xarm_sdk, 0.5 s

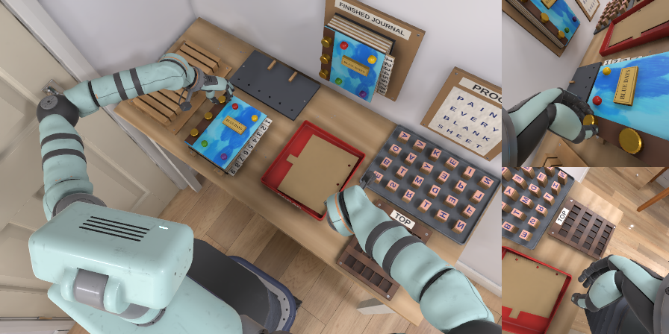R 394 -160 162, 29 64 -71, -28 -65 -71, 20, tips 13 23 104, 20 56 105, 5 56 105. L 548 276 62, -1 1 -100, -80 60 2, 15, tips 14 -26 104, 21 -53 105, 6 -54 105. Base. Camera 163 -223 1029, 24 29 -92, 54 -83 -12
right.set_servo_cartesian([393.6, -160.0, 162.2, -135.1, -0.3, -23.8])
right.set_gripper_position(212)
right.move_thumb(13.0, 23.4, 104.0)
right.move_index(19.6, 56.2, 104.9)
right.move_middle(5.4, 55.9, 105.4)
left.set_servo_cartesian([547.9, 275.6, 62.0, 178.9, 0.2, -127.1])
left.set_gripper_position(162)
left.move_thumb(13.5, -25.6, 103.9)
left.move_index(20.7, -52.8, 105.0)
left.move_middle(5.5, -54.4, 104.8)
base.move(0.0, 0.0, 0.0)

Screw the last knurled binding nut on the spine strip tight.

right.set_servo_cartesian([393.6, -159.7, 162.2, -135.1, -0.3, -23.8])
right.set_gripper_position(214)
right.move_thumb(13.0, 22.6, 103.8)
right.move_index(19.6, 56.1, 104.9)
right.move_middle(5.4, 56.4, 105.2)
left.set_servo_cartesian([549.9, 275.4, 63.4, 179.8, -0.6, -189.4])
left.set_gripper_position(13)
left.move_thumb(12.7, -35.1, 101.1)
left.move_index(19.4, -47.2, 103.2)
left.move_middle(4.7, -48.0, 102.9)
